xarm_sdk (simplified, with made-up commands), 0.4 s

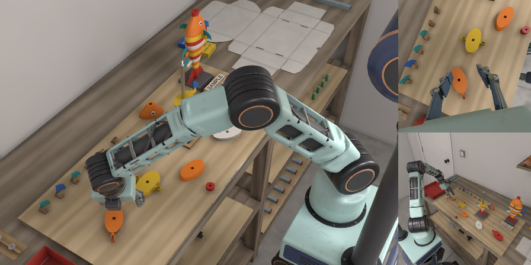R 509 243 87, 23 -36 -90, -85 -53 0, 71. Base. Camera -76 821 1121, 37 -61 -70, -85 -52 0
arm.set_servo_cartesian([509.5, 243.3, 87.3, 179.8, -25.2, -57.7])
arm.set_gripper_position(439)
base.move(0.0, 0.0, 0.0)

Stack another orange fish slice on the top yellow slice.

arm.set_servo_cartesian([524.8, 275.3, 71.4, 180.3, -27.9, -56.0])
base.move(-0.1, 0.1, 0.0)
